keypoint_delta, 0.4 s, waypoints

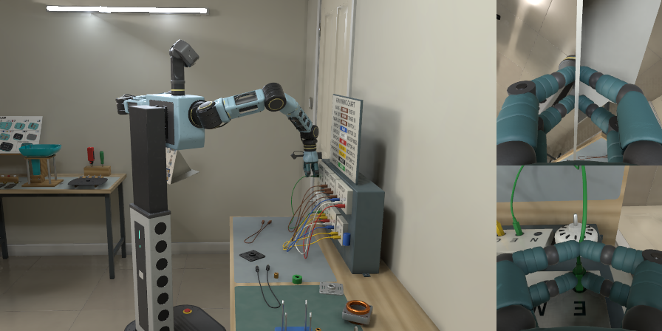R 302 490 2028, 8 100 0, -3 0 100, 0, tips 19 -6 109, 19 7 109, -19 10 109, -19 -9 109. L -471 354 2552, -20 97 -15, 78 25 58, 0, tips 19 4 129, 19 -8 129, -19 -9 130, -19 3 129. Base. Camera 713, 0 21 98, 100 -1 0

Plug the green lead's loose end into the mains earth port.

R497500500500500496500500505t500492499i500506498m500504500r500496500 L503499500500500500500500500t500482489i500534473m500538469r501467473 B500500500
